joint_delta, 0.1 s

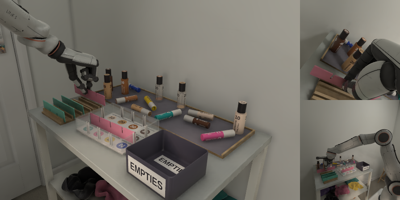R joints -38 17 101 -66 46 72, 648 322 871, 16 0 -99, 97 -16 16, 0, tips 21 57 176, 23 74 178, 9 64 89, -14 61 79, -31 59 72. Torso joints 348. Base. Camera 115 -455 1200, 71 60 -38, 65 -76 1

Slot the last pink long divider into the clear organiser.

R508475497526517449500t505538482i508462480m500500500r500500500l501500500 B500500500
